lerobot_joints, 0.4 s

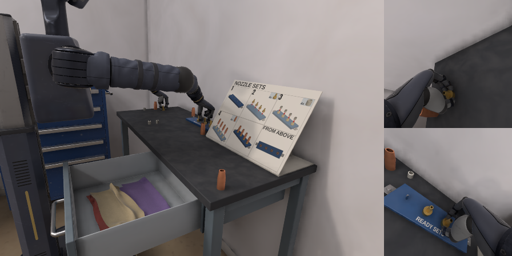R joints 84 8 -98 62 54 -62 69, 695 -4 826, 0 0 -100, 100 -4 0, 9, tips 14 30 124, 15 62 125, 7 45 63, -10 43 56, -22 42 51. L joints 95 56 -119 74 70 -40 52, 657 448 815, 0 0 -100, -95 -30 0, 16, tips 15 -31 124, 24 -60 125, 6 -62 125, -10 -41 57, -21 -40 52. Torso joints 615. Base. Camera 4 -938 1147, 52 80 -30, 84 -54 3
{"right_j1.pos": 84.2, "right_j2.pos": 8.1, "right_j3.pos": -98.2, "right_j4.pos": 62.3, "right_j5.pos": 54.2, "right_j6.pos": -61.9, "right_j7.pos": 69.1, "right_grip.pos": 9, "right_thumb_x.pos": 14.2, "right_thumb_y.pos": 30.1, "right_thumb_z.pos": 124.0, "right_index_x.pos": 15.4, "right_index_y.pos": 62.2, "right_index_z.pos": 124.8, "right_middle_x.pos": 6.9, "right_middle_y.pos": 45.1, "right_middle_z.pos": 62.5, "right_ring_x.pos": -9.8, "right_ring_y.pos": 43.1, "right_ring_z.pos": 56.1, "right_little_x.pos": -21.9, "right_little_y.pos": 41.8, "right_little_z.pos": 51.0, "left_j1.pos": 95.3, "left_j2.pos": 55.7, "left_j3.pos": -118.6, "left_j4.pos": 73.7, "left_j5.pos": 69.6, "left_j6.pos": -39.7, "left_j7.pos": 51.6, "left_grip.pos": 16, "left_thumb_x.pos": 15.2, "left_thumb_y.pos": -30.9, "left_thumb_z.pos": 124.3, "left_index_x.pos": 23.6, "left_index_y.pos": -60.4, "left_index_z.pos": 124.7, "left_middle_x.pos": 6.0, "left_middle_y.pos": -62.4, "left_middle_z.pos": 125.3, "left_ring_x.pos": -9.7, "left_ring_y.pos": -40.5, "left_ring_z.pos": 57.4, "left_little_x.pos": -21.3, "left_little_y.pos": -40.2, "left_little_z.pos": 52.3, "t1.pos": 614.6, "forward.pos": 0.0, "left.pos": 0.0, "turn_left.pos": 0.0}

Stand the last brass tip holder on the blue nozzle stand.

{"right_j1.pos": 84.1, "right_j2.pos": 8.1, "right_j3.pos": -98.1, "right_j4.pos": 62.1, "right_j5.pos": 54.2, "right_j6.pos": -61.9, "right_j7.pos": 68.9, "right_grip.pos": 10, "right_thumb_x.pos": 14.1, "right_thumb_y.pos": 28.0, "right_thumb_z.pos": 124.0, "right_index_x.pos": 15.4, "right_index_y.pos": 64.3, "right_index_z.pos": 124.8, "right_middle_x.pos": 6.9, "right_middle_y.pos": 45.2, "right_middle_z.pos": 62.5, "right_ring_x.pos": -10.0, "right_ring_y.pos": 42.6, "right_ring_z.pos": 56.0, "right_little_x.pos": -21.5, "right_little_y.pos": 41.9, "right_little_z.pos": 50.9, "left_j1.pos": 95.2, "left_j2.pos": 55.6, "left_j3.pos": -118.6, "left_j4.pos": 73.6, "left_j5.pos": 69.6, "left_j6.pos": -39.6, "left_j7.pos": 51.7, "left_grip.pos": 1, "left_thumb_x.pos": 15.6, "left_thumb_y.pos": -44.2, "left_thumb_z.pos": 120.3, "left_index_x.pos": 23.2, "left_index_y.pos": -56.2, "left_index_z.pos": 123.6, "left_middle_x.pos": 5.7, "left_middle_y.pos": -56.0, "left_middle_z.pos": 122.8, "left_ring_x.pos": -10.6, "left_ring_y.pos": -42.1, "left_ring_z.pos": 55.9, "left_little_x.pos": -21.6, "left_little_y.pos": -41.9, "left_little_z.pos": 50.7, "t1.pos": 614.4, "forward.pos": 0.0, "left.pos": 0.0, "turn_left.pos": 0.0}
